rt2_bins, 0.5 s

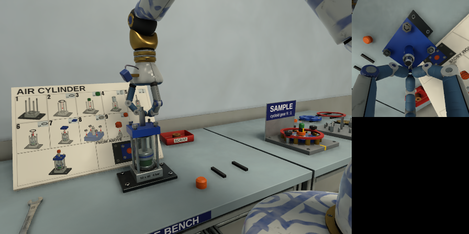R 542 124 1020, 0 0 -100, 99 11 0, 8, tips 0 -12 131, 10 6 131, -10 6 131. Base. Camera 25 334 1126, 85 -49 -20, -51 -86 -4

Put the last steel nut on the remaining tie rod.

0 128 128 118 128 128 128 255 128 128 128 129 128 129 128 128 129 128 128 128
